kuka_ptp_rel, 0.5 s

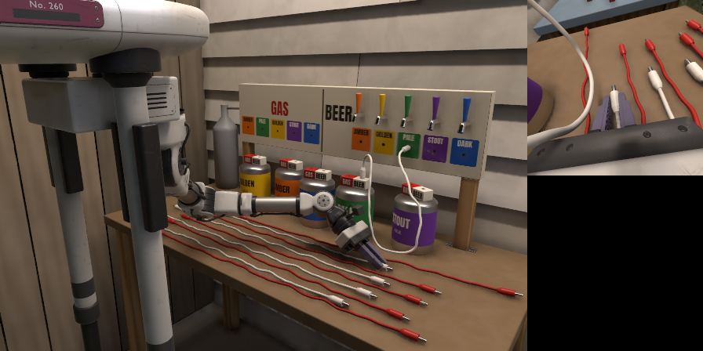R joints -42 57 92 97 85 49 47, 721 -287 15, 1 -82 -57, -100 -3 2, 14. Torso joints 643. Base. Camera -215 -724 539, 71 65 -27, 67 -74 -1

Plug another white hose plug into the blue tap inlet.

PTP_REL {A1 -1.45, A2 3.73, A3 3.15, A4 16.11, A5 17.14, A6 -4.86, A7 -29.10}
GRIP(0.2)
